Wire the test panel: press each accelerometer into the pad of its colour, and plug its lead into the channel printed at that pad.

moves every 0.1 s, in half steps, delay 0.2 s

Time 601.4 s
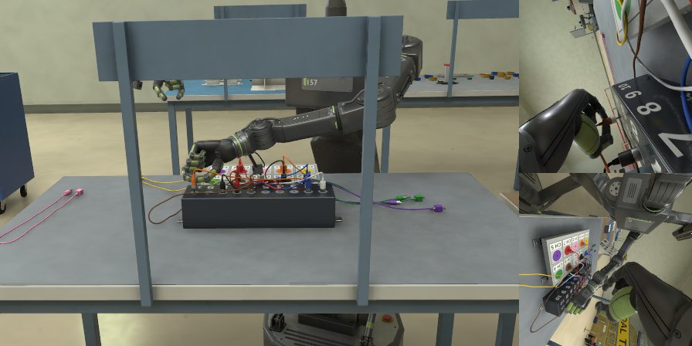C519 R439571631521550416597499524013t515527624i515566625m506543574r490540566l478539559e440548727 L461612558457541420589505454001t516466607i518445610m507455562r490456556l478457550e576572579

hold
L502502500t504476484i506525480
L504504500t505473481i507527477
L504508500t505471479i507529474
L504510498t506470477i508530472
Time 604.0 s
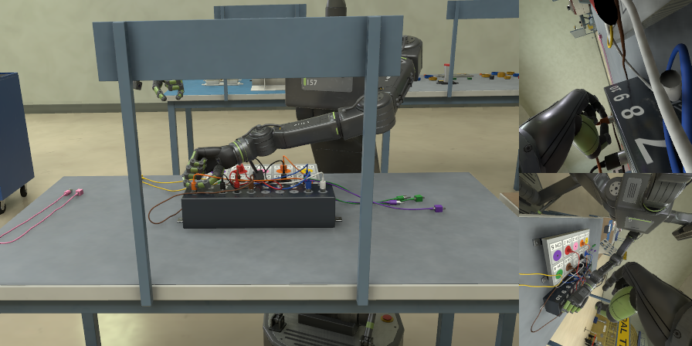C519 R439571631521550416597499524013t515527624i515566625m506543574r490540566l478539559e440548727 L461616557456541420589505454001t515465606i519442608m507456568r490459561l478460554e577576580

L527448544t500503500i499497500r500500502l500500502
L530436550t499500500i500500501r500500502
L527428546r500500502l501500502e509452481
L519428536r500500502
L512442521i500501500
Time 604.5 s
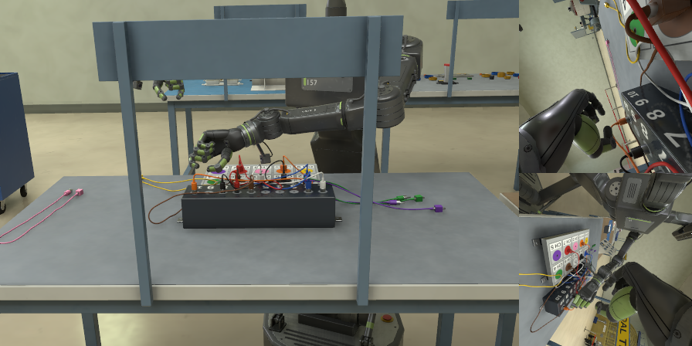C519 R439571631521550416597499524013t515527624i515566625m506543574r490540566l478539559e440548727 L466605567456541420589505454012t518472606i517434607m507456574r490459565l478461558e581571576

L507460511l500500501
L506478504
hold
hold
hold
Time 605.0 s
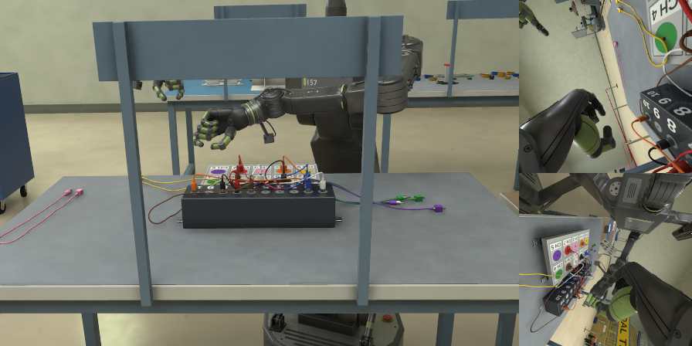C519 R439571631521550416597499524013t515527624i515566625m506543574r490540566l478539559e440548727 L469594571457541420589504454011t517471606i518435608m507456574r490459566l479461560e582562574

B501498501
B503491505
B506480511
B510470517
B513462521
B516455524
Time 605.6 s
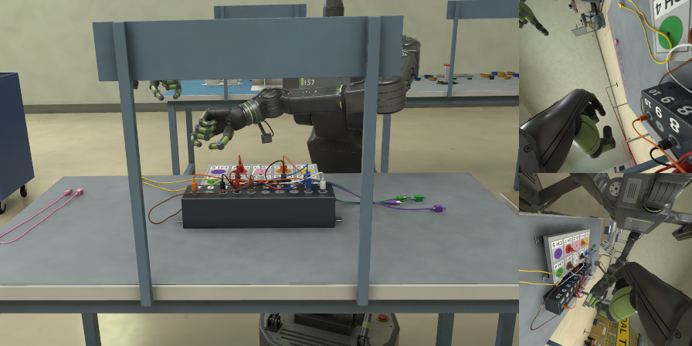C519 R436571629523550417596500526013t515527624i515566625m506543574r490540566l478539559e435548726 L466594569458541419590505456011t517471606i518435608m507456574r490459566l479461560e579562575

B518451527
B519449529
B518448529
B517450528
B516454526
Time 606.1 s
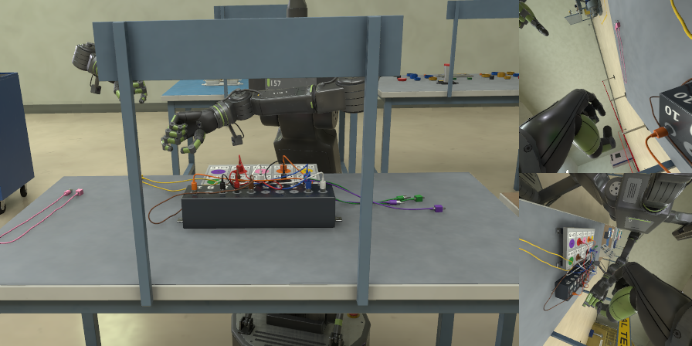C519 R413572618531550419593499536013t515527624i515566625m506543574r490540566l478539559e406548715 L449595563467541415594504465011t517471606i518435608m507456574r490459566l479461560e563562579

B514460523
B511467518
B508476513
B505486508
hold
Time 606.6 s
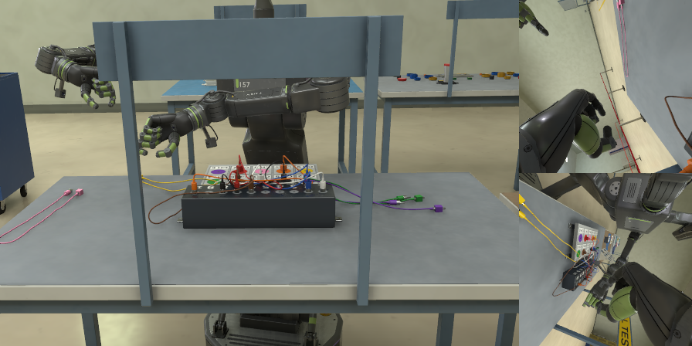C519 R396572608538550422590499543013t515527624i515566625m506543574r490540566l478539559e378548703 L437595556474541413596504473011t517471606i518435608m507456574r490459566l479461560e549562581

hold
hold
hold
hold
L496500502
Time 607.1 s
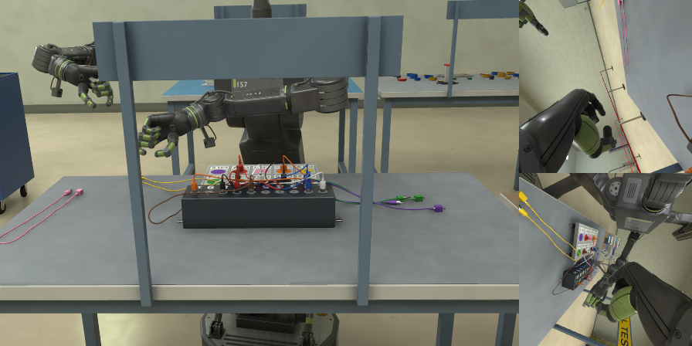C519 R395571607539550423590500544013t515527624i515566625m506543574r490540566l478539559e374548701 L437594555475541412597505474011t517471606i518435608m507456574r490459566l479461560e547562581

hold
hold
hold
hold
Li500499501
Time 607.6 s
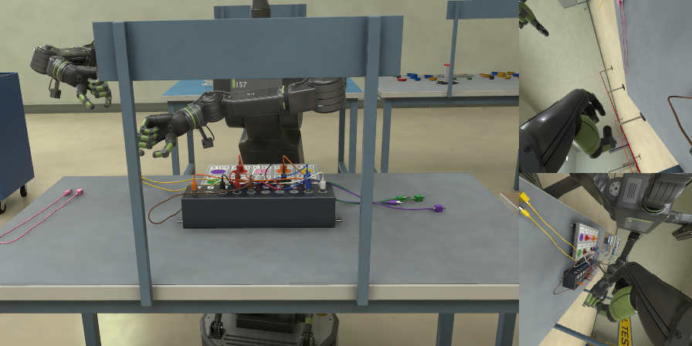C519 R394571607539550423590499544013t515527624i515566625m506543574r490540566l478539559e374548701 L435594555475541412597504474011t517471606i518435608m507456574r490459566l479461560e546562581

Lt500505507i498493509
Lt501518516i497479517
Lt500531517i498467515
Lt500534509i500472506
Lt498523502i501482499
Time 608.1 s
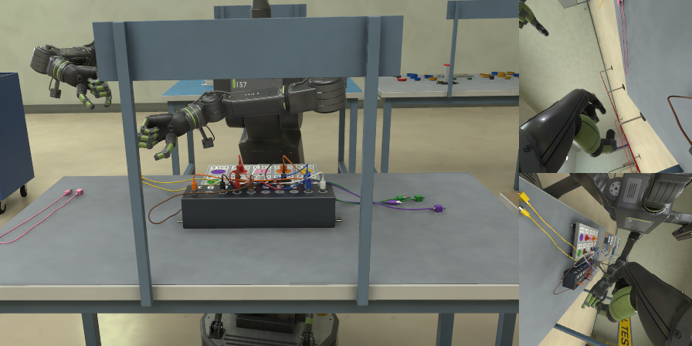C519 R394571607539550423590499544013t515527624i515566625m506543574r490540566l478539559e374548701 L435595555475541412597504474029t518482618i515420622m507456574r490459566l479461560e546562581

Lt498512498
Lt498504499
hold
L508498503t499489501i500507501
L528498504504504494500t500484501i500512501
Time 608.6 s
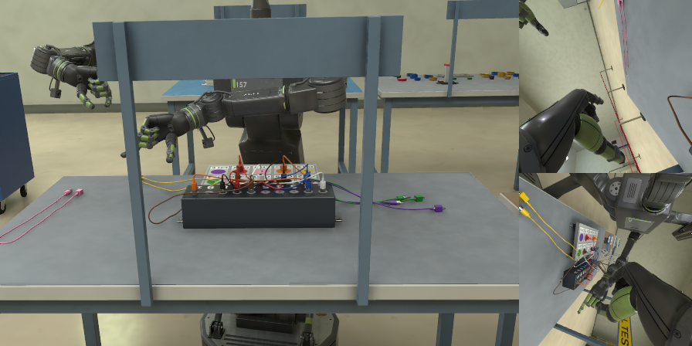C519 R394571607539550423590499544013t515527624i515566625m506543574r490540566l478539559e374548701 L435594555475541412597504474071t516512623i515395624m507456574r490459566l479461560e546562581

L554498506509508487500t500485501i500514501
L580496506513512481500t500488500i500513500
L600496508518514477500t500487500i500513500
Re500500496 L610496510520516473500t500487500i500512500e582404500
L612498510520516471500t500488500i500512500e577390512
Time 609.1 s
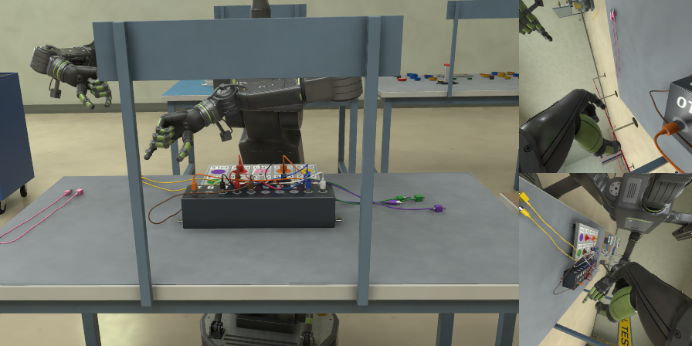C519 R394571607539550423590499544013t515527624i515566625m506543574r490540566l478539559e374548701 L448595556474550417595496468044t515493624i515413625m507456574r490459566l479461560e555556580

L612500510520516471500t500490500i500512500
L610500510522516472500t500492500i500512500
L604498508520514473500t500491500i500505500e547408536
L598496503518512475500t500497500i500505500e554458528
L602500506518514475500t500496500
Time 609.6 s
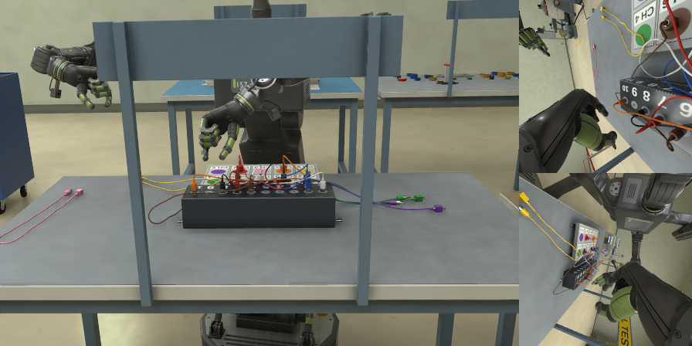C519 R394571607539550423590499544013t515527624i515566625m506543574r490540566l478539559e374548701 L478596559478570432586481452018t515477625i515431625m507456574r490459566l479461560e576528584

L608500508520516473500t500493498i501509498r500500499l500500499
L612502508522516472500t500499500i500501500r500501500l501500500
L610500510522516472500t499500500l501500500e550516522
L610500510520518471500e542506523
L612500508520518471500t500501500e535504521
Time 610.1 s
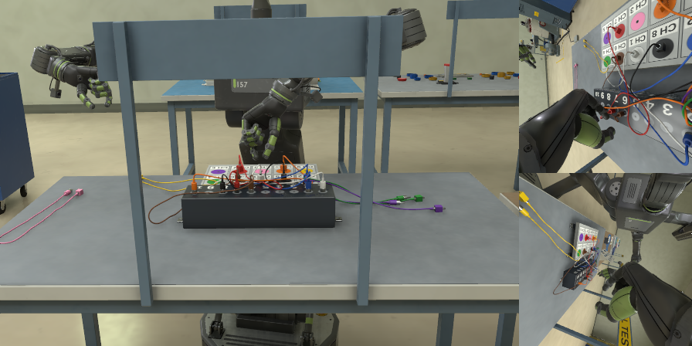C519 R394571606539550423590499545013t515527624i515566625m506543574r490540566l478539559e374548701 L506597561488585448573472437009t515470624i516437625m507456574r490460566l479461559e594526591

L612502508520516469500r500499500e531506518
L612502508520516469500e523502516
L612502506520516469500e521500516
L612502506520516469500e517500513
L612504508520516469500e515502511
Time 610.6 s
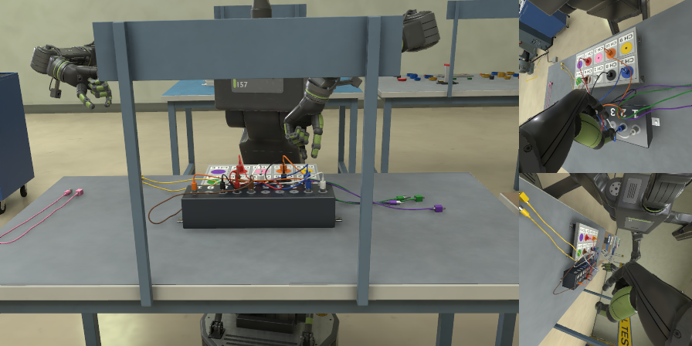C519 R394571607539550423590499544013t515527624i515566625m506543574r490540566l478539559e374548701 L536597564504594466553469421011t515472624i516435625m507456574r490460566l479461560e605528597

L614504509520516471500e515504511
L614502509520516471500e511504509
L614504509520516469500e510506507
L612504508520516469500e506504504
L612506508520516469500e506504504
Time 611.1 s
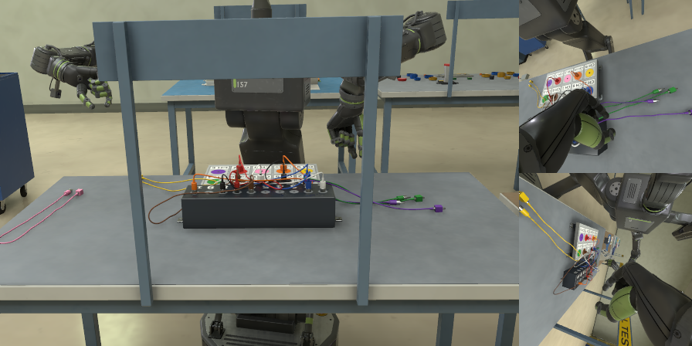C519 R394571607539550423590499544013t515527624i515566625m506543574r490540566l478539559e374548701 L566599567524595481533474409011t515472624i516435625m507456574r490460566l479461560e610529601

L604516508520516469500
L594532507521518467500
L580556506521518467500
L566576503520516469500
L554586504520516471500e469550464
